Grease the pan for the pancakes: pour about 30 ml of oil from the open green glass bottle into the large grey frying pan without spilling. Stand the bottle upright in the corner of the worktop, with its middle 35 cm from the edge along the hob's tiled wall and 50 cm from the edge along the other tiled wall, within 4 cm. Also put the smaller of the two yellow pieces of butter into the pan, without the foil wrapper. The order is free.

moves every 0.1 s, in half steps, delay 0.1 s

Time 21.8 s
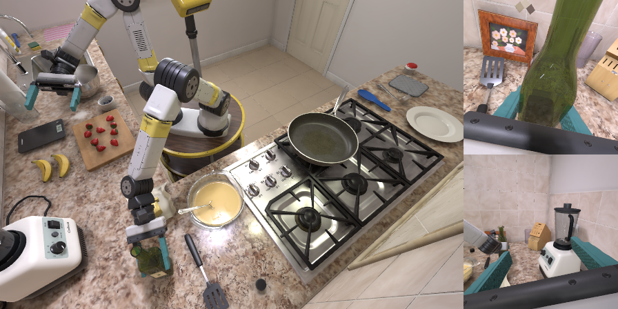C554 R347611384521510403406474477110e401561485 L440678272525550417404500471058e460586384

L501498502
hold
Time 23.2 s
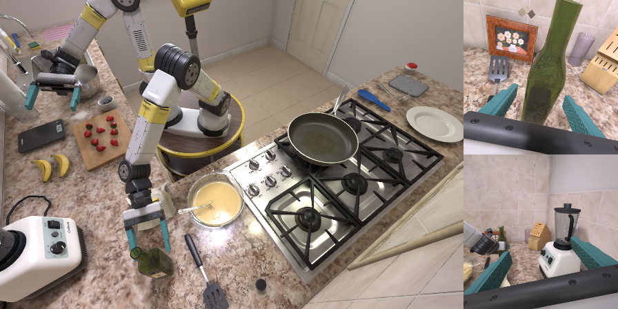C554 R347611384521510403406474477110e401561485 L436671285524551417404500471084e461580391

L467480595517494507500
L466490598523492508497
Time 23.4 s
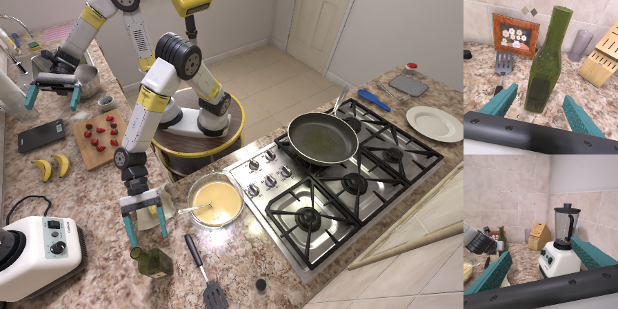C554 R347611384521510403406474477110e401561485 L432668295525555420405499470084e462575397

L466496598526490511500
L464502601526488511500
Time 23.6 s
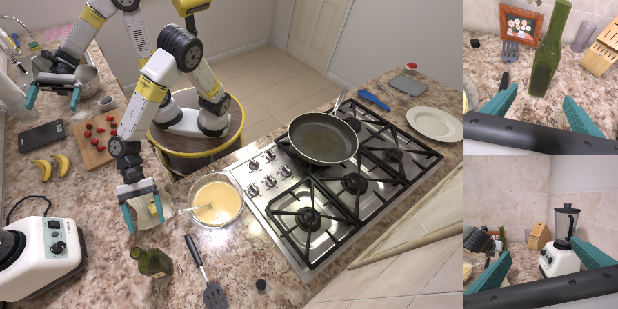C554 R347611384521510403406474477110e401561485 L428667305525562426406499467084e463572402

L464508601528490510500
L463514600528490510484
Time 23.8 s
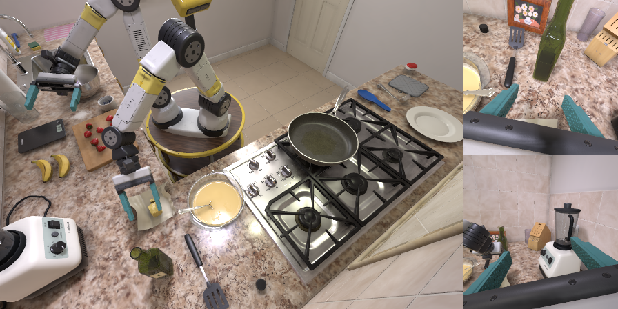C554 R347611384521510403406474477110e401561485 L424668316525570433407498463081e464570406

L463518600527490513500
L463524600527490513492
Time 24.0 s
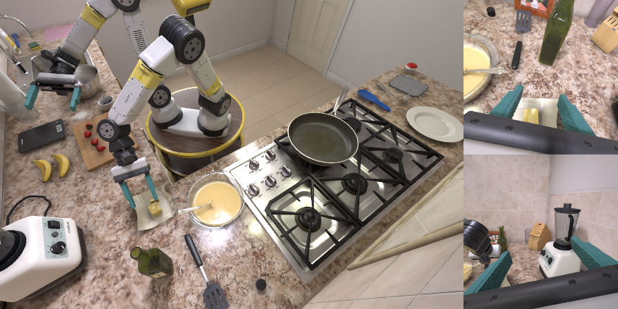C554 R347611384521510403406474477110e401561485 L420670327524577441408498460065e464569409

L464526594526490511500
L468526588525490509496
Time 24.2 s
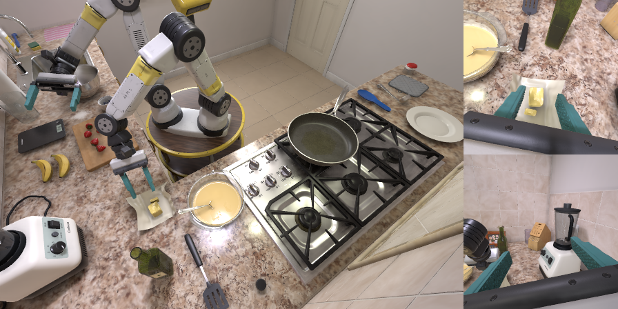C554 R347611384521510403406474477110e401561485 L416672337523583450410498456057e464568410

L474522573520492507500
L481516553514494506500
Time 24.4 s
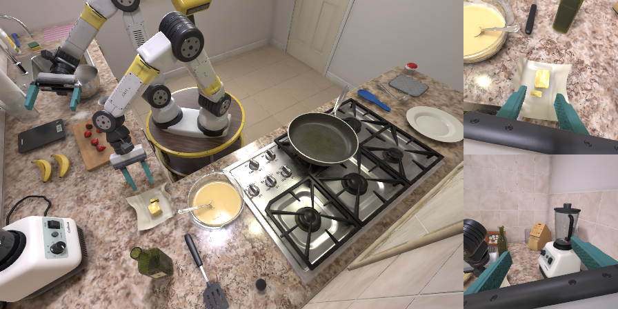C554 R347611384521510403406474477110e401561485 L412675346522588458412499453053e464568411

L489508531509498504500
L498502513
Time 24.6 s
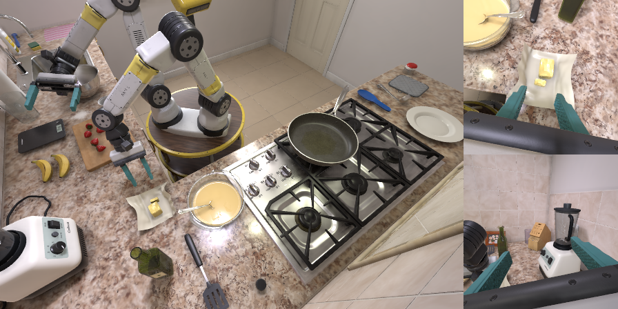C554 R347611384521510403406474477110e401561485 L410676351521590462412500452053e463568411

hold
L501500502
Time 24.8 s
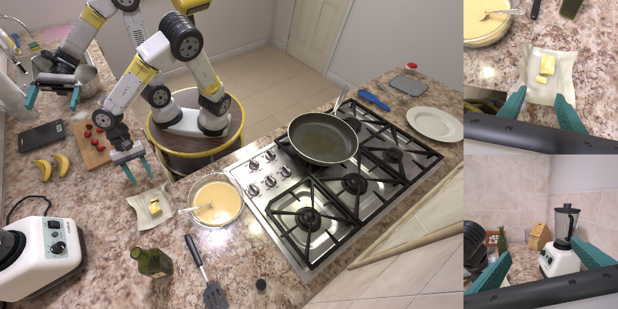C554 R347611384521510403406474477110e401561485 L410677352520590462412500452053e463568411

hold
hold
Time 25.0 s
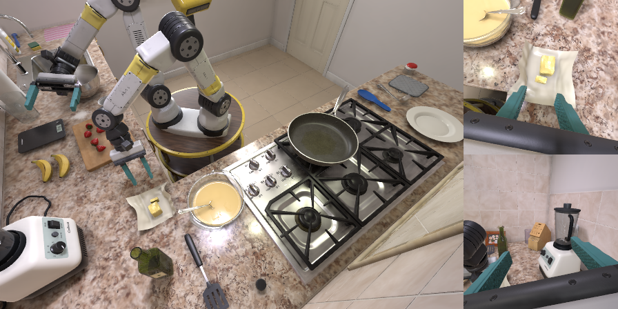C554 R347611384521510403406474477110e401561485 L410677352520590463412500452053e463568411

hold
L505500502
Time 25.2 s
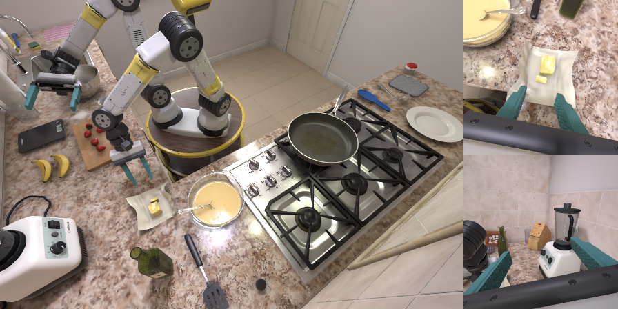C554 R347611384521510403406474477110e401561485 L410677352520591463412500452053e463568411

hold
hold
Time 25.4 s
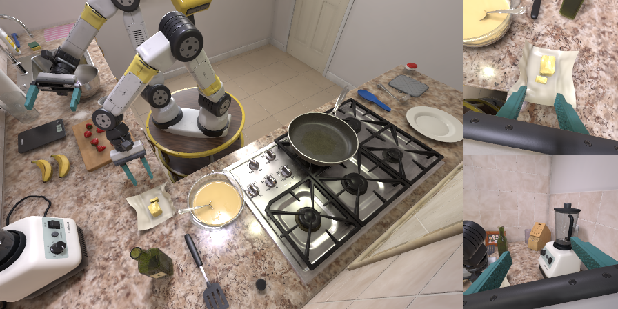C554 R347611384521510403406474477110e401561485 L410677352520591463412500452053e463568411

L502500499
L506516494
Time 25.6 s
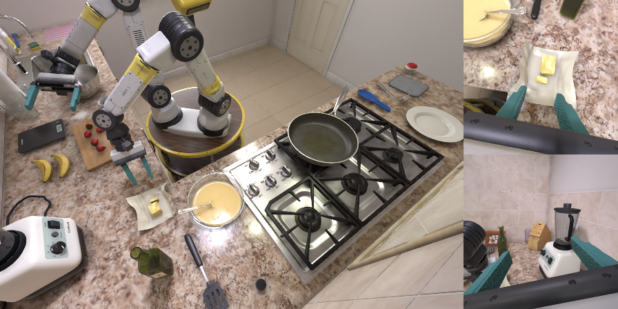C554 R347611384521510403406474477110e401561485 L411677352520591463412500452053e463568411

L509534488500502500500
L512552480500504500500
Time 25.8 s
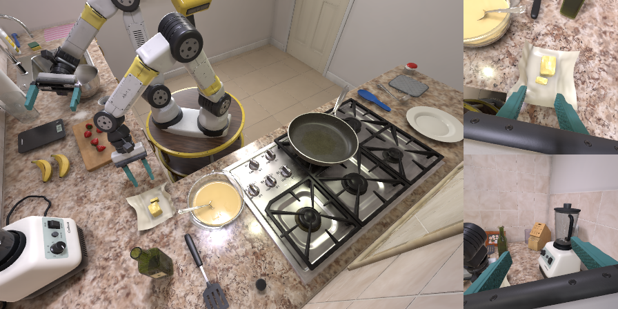C554 R347611384521510403406474477110e401561485 L411680351520591463412500452053e463568410

L516564475500504500497
L517564477500504500496
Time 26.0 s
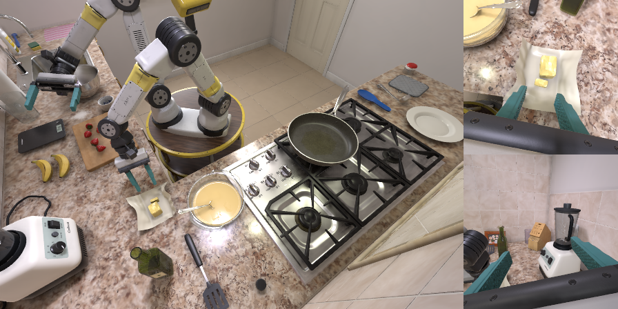C554 R347611384521510403406474477110e401561485 L412686348520591462411500454053e461570407

L514554479
L511542483500502500497
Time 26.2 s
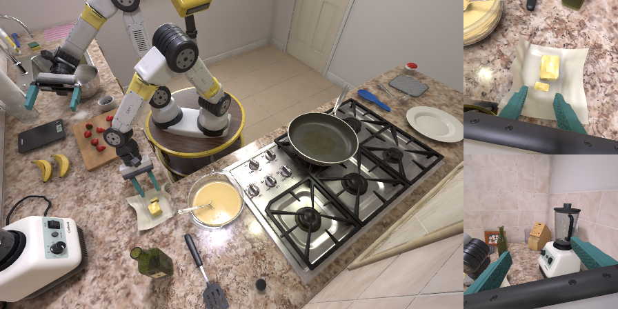C554 R347611384521510403406474477110e401561485 L414693345520591462411500455049e459572403

L509534488
L507526492499500503497
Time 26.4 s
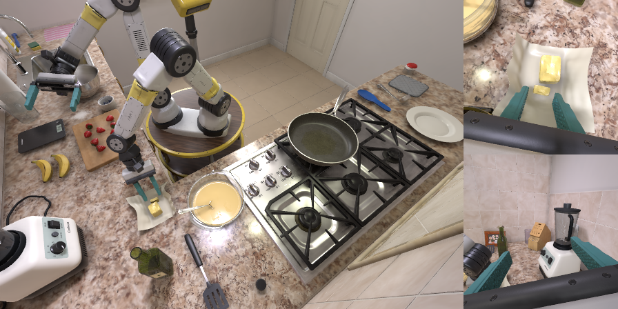C554 R347611384521510403406474477110e401561485 L415697343520591463411501455046e458574401

L506518494
L505508497500500500500
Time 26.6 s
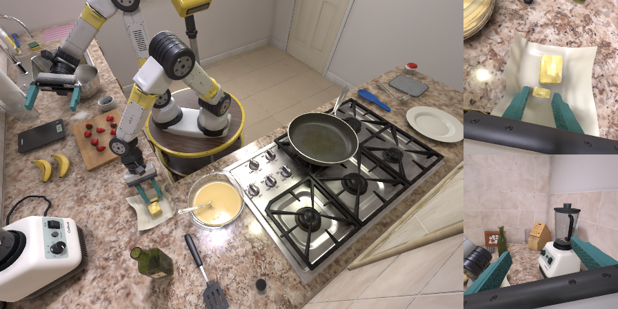C554 R347611384521510403406474477110e401561485 L415700342519591462411500455043e457576399

hold
hold
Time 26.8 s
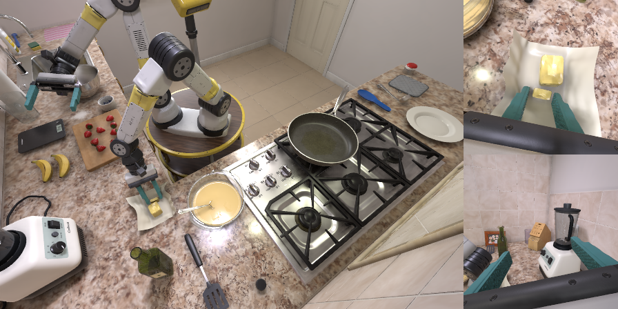C554 R347611384521510403406474477110e401561485 L416701342519591463411500455043e456576398

L501500502500500500497
L501500502500500500496
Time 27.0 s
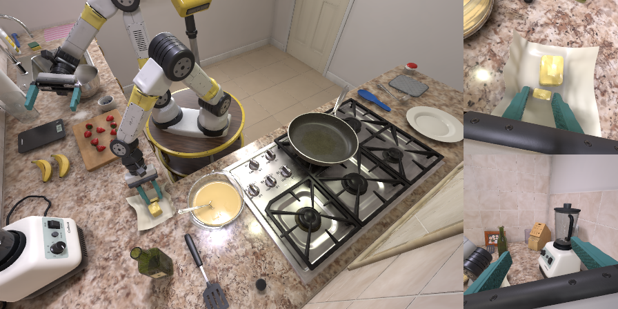C554 R347611384521510403406474477110e401561485 L416701342519591463411500455040e456576398

hold
L501498502498500501497
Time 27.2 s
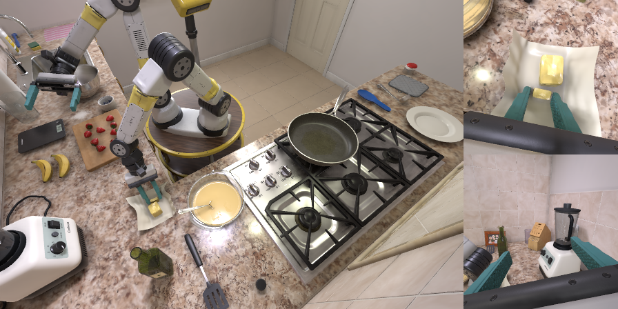C554 R347611384521510403406474477110e401561485 L416701342519591463411500455039e456576398

hold
L503498501500500500497
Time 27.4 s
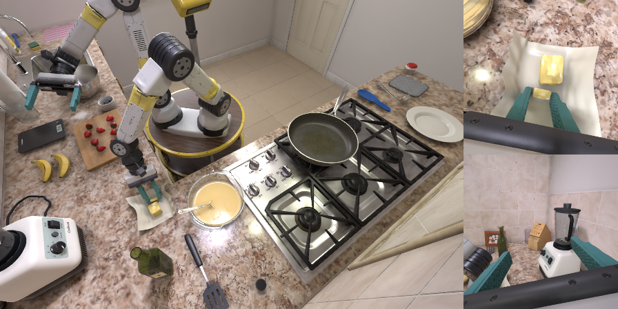C554 R347611384521510403406474477110e401561485 L415701342519591462411500455036e456576398

hold
L503500501500500500497
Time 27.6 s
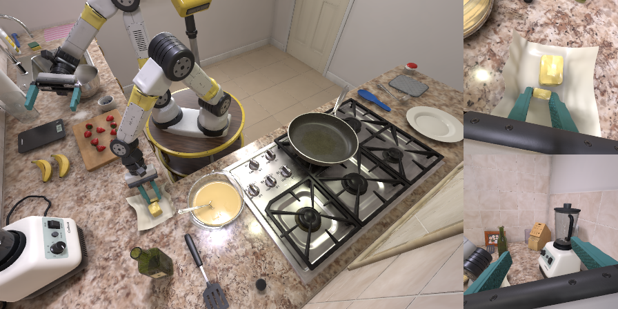C554 R347611384521510403406474477110e401561485 L416701342519591462411500455033e456576398

hold
L502498504
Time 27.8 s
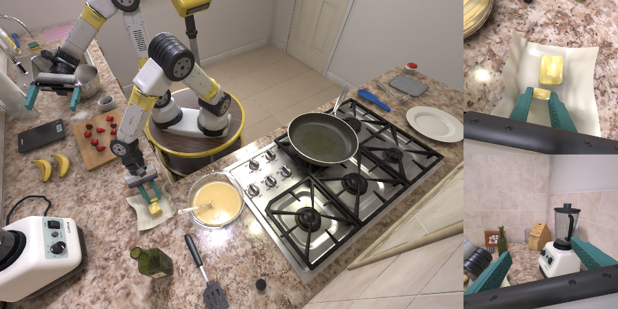C554 R347611384521510403406474477110e401561485 L416701342519591462411500455031e456576398

L502496504
L500484504
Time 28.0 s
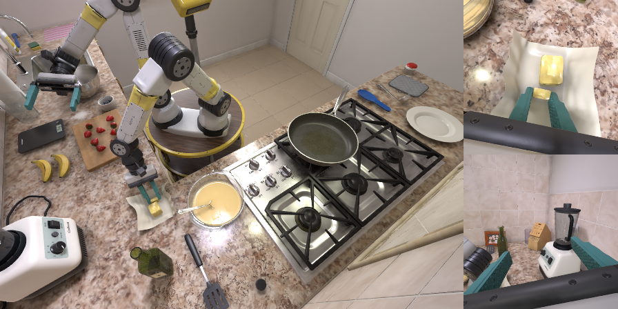C554 R347611384521510403406474477110e401561485 L416701342519591462411500455031e456576398

L498470508
L495452512
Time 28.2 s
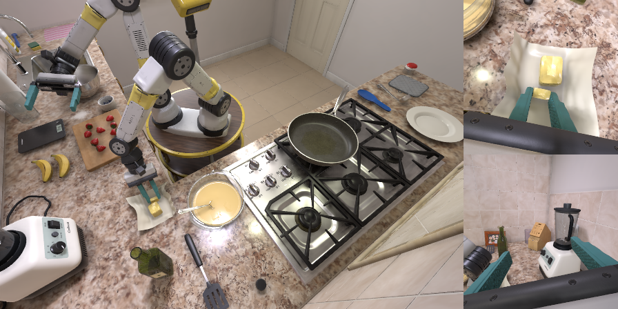C554 R347611384521510403406474477110e401561485 L415699342519591462411500455031e457576399

L494442514
L496446514
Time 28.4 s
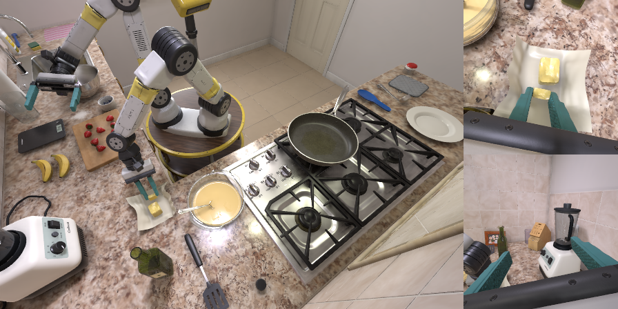C554 R347611384521510403406474477110e401561485 L415693344519591462411500455031e459574401

L499458510
L500478504
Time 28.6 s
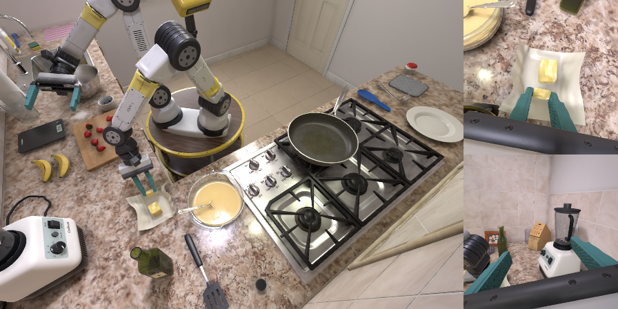C554 R347611384521510403406474477110e401561485 L414688345519591462411500455031e461572404

L502494504
hold
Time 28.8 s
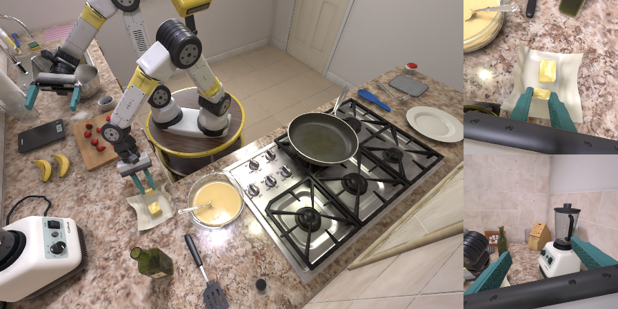C554 R347611384521510403406474477110e401561485 L414686345519591462411500455031e462571406

L501498502
L504496500
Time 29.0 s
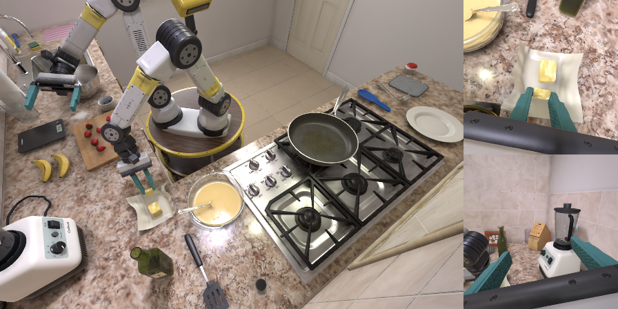C554 R347611384521510403406474477110e401561485 L414686345519591462411500455031e462571406

L520484499500498500500
L541466496500494500500
